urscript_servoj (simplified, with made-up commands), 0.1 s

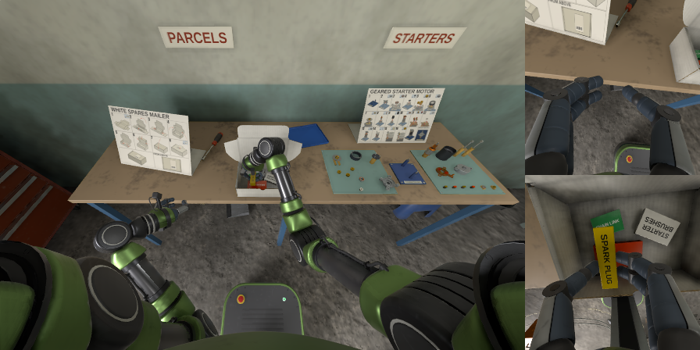R joints -22 26 95 34 -95 120, 592 39 934, 14 -1 -99, -1 -100 0, 19, tips 0 -25 145, 12 11 146, -12 12 146. L joints 44 -15 140 65 -106 58, 431 330 985, 78 4 -63, 3 -100 -2, 27, tips 0 23 145, 12 -21 146, -12 -22 146. Torso joints 591. Base. Head 0 53. Camera 108 2 1589, 61 0 -80, 0 -100 0
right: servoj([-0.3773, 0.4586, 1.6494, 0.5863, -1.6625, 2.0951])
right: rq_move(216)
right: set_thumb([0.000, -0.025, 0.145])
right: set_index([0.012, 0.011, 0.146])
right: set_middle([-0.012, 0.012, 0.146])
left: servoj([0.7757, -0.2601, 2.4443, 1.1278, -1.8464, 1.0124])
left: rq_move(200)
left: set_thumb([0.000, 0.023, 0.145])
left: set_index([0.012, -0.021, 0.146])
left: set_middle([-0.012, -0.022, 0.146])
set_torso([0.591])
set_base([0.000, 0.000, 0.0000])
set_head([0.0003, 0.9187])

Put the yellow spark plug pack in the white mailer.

right: servoj([-0.3839, 0.4330, 1.5993, 0.5885, -1.5980, 2.0596])
right: rq_move(246)
right: set_thumb([0.000, -0.015, 0.143])
right: set_index([0.012, 0.002, 0.142])
right: set_middle([-0.012, 0.004, 0.143])
left: set_thumb([0.000, 0.022, 0.145])
set_base([0.000, 0.000, 0.0001])
